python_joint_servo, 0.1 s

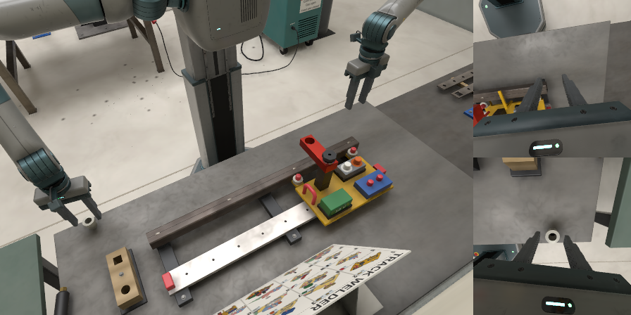R joints 50 98 -97 106 -99 44 24, 279 -654 51, 0 0 -100, -22 -98 0, 59. L joints 90 59 -111 134 75 -75 75, 424 282 177, 0 0 -100, 4 100 0, 50. Torso joints 831. Base. Camera 926 -448 835, -58 30 -76, 51 86 -5
right.servo_j([0.875, 1.704, -1.700, 1.842, -1.730, 0.761, 0.419])
right.gripper.move(0.059)
left.servo_j([1.564, 1.026, -1.936, 2.334, 1.300, -1.309, 1.307])
left.gripper.move(0.050)
torso.move(0.831)
base.move(0.000, 0.000, 0.000)

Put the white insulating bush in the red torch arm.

right.servo_j([0.865, 1.689, -1.711, 1.827, -1.736, 0.739, 0.425])
left.servo_j([1.564, 1.027, -1.936, 2.335, 1.300, -1.309, 1.308])
